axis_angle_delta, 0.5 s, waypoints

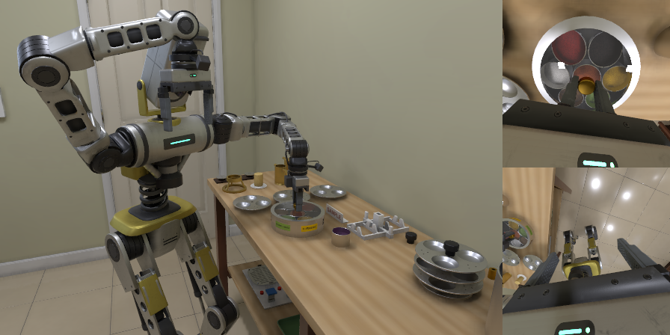R 317 -126 433, 0 0 -100, 0 -100 0, 110. L 327 328 77, 0 0 -100, 76 -64 0, 29. Base. Camera 959 -643 557, -63 72 -28, 76 65 -2

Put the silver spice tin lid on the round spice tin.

right position: 0.0 0.0 0.0
left position: 0.0 0.0 0.1; gripper: 7.0
base: 0.0 0.0 0.0
